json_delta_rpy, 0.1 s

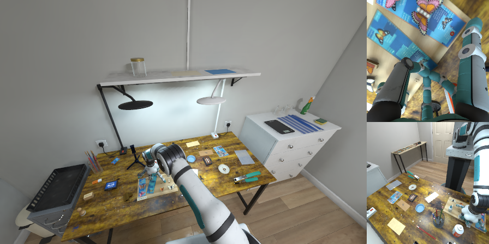R 643 303 29, 0 0 -100, 94 -35 0, 1, tips 0 -7 132, 105 -34 137, 7 7 133, -7 7 133, -106 -34 135. Base. Camera 31 173 943, 82 -15 -56, -18 -98 0

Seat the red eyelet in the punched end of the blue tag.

{"arm": {"position": {"x": -0.2, "y": -0.2, "z": -2.3}, "grip": 0.00}}
